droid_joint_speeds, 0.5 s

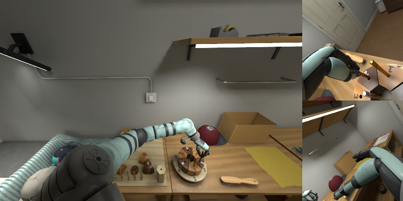R joints -33 25 9 127 120 -29 11, 321 -274 1075, 49 87 -2, 87 -49 6, 81, tips 13 -10 103, 18 89 104, 3 90 105. L joints 45 36 -39 73 107 -74 -29, 522 130 968, -1 -11 -99, -30 95 -10, 0, tips 13 -33 104, 18 -44 105, 3 -46 105. Torso joints 380. Base. Head 46 28. Camera 65 66 1539, 60 64 -48, 72 -69 -1

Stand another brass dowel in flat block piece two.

[0.00, 0.00, 0.00, 0.00, 0.00, 0.00, 0.00, 0.00, 0.000, 0.000, 0.000, 0.000, 0.000, 0.000, 0.000, 0.000, 0.000, 0.00, -0.01, 0.01, -0.05, 0.01, 0.00, -0.05, 1.00, 0.000, 0.000, 0.000, 0.000, 0.000, 0.000, 0.000, 0.000, 0.000, 0.000, 0.000, 0.000, 0.000, 0.00, 0.00]
